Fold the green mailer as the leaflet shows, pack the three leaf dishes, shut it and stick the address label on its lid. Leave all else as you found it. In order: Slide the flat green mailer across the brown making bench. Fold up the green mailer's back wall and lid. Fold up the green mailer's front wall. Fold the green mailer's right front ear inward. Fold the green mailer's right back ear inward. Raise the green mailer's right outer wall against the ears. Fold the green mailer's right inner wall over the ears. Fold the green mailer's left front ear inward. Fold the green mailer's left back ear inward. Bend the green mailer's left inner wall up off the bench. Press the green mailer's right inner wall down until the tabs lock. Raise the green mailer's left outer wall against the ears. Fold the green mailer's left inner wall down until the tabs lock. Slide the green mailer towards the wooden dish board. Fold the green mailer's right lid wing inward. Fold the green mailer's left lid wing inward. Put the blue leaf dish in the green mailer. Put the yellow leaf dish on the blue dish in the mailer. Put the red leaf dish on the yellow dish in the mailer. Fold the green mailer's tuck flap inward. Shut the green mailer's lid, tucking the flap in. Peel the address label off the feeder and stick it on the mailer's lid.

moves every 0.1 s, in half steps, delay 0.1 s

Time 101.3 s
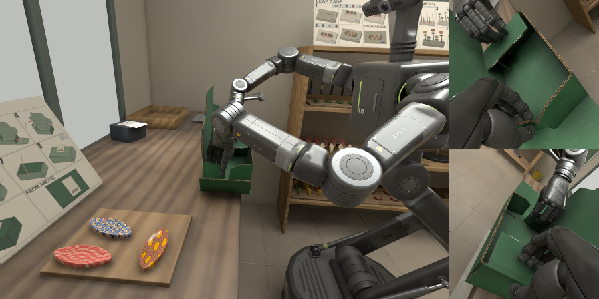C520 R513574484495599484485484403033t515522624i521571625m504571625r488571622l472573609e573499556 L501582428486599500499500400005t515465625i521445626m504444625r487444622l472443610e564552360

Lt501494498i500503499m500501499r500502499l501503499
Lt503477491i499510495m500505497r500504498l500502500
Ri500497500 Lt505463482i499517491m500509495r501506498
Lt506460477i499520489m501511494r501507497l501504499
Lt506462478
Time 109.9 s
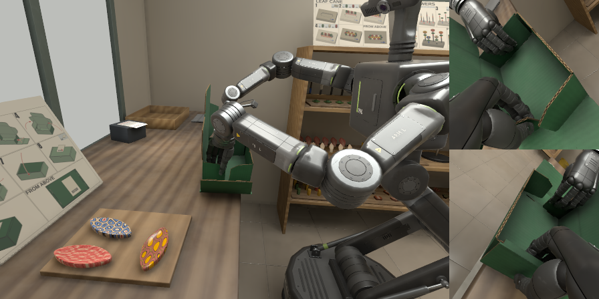C520 R510585486500600500493500400004t515540622i518558624m504559623r488561621l473561609e567504548 L501583429485599500499500400000t515460623i521448625m505448624r487447620l473447608e564552360

R499496497 Li498525486m500509496r501502500
Ri503481492
Rt507534481m501492497
hold
R501502498
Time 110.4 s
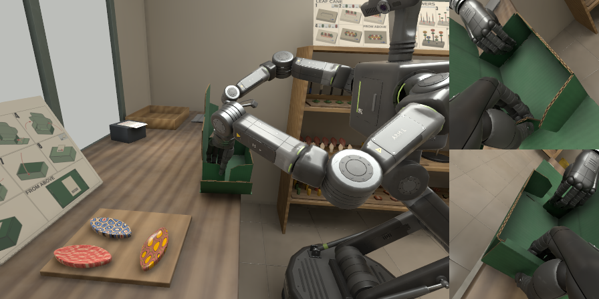C520 R509585486500600500494500400003t515539622i519557624m504559624r488560621l472560609e567504547 L501583429485599501499500400000t515460623i521448625m505448625r488447621l473447608e564552360

R503512499
R502518501r500496499l499496499
R502522501 Lm500509495r500503499
R502522501
R501522503
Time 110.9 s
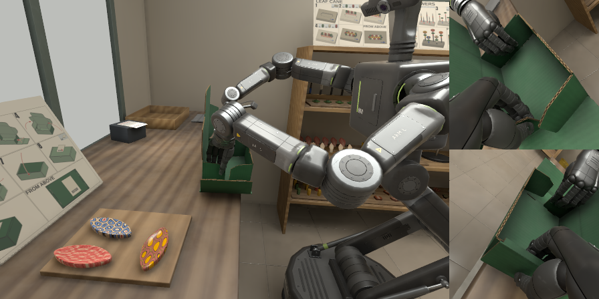C520 R509586486499600500494500400003t516539622i520557624m504558624r488560621l473559609e567505547 L501583429485599500499500400000t515460623i521448625m505448625r488447621l473447608e564552360

hold
hold
R499526502501500498500
R496530500501498498500
R494534499
R491538500501498498500
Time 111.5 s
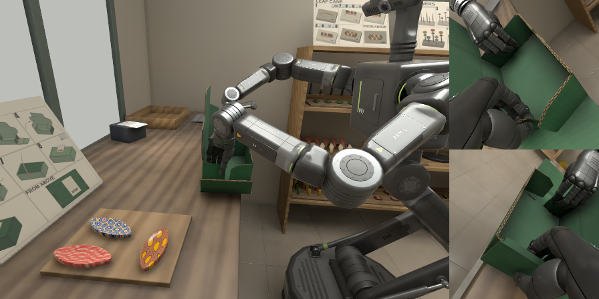C520 R509586486499600499495499400003t516539622i520557624m504558624r488559621l473559609e566506547 L501583429485599500499500400000t515460623i520448625m504448625r488447621l473447608e564552360

hold
hold
hold
R500514500t503532482i499483492l500499500
R502502501t501526488i500487495m500495498
